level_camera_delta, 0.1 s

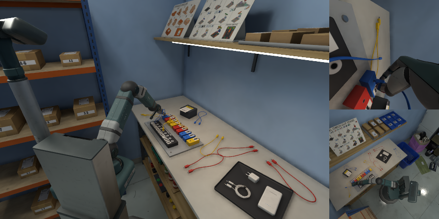R -21 673 1266, 65 70 30, -38 -4 92, 2, tips 16 34 124, 17 56 125, 7 45 63. Base. Camera 742, -1 45 89, 100 3 0

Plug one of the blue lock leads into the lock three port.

R500505499500500500498t503514496i502485494m500500500 B500500500
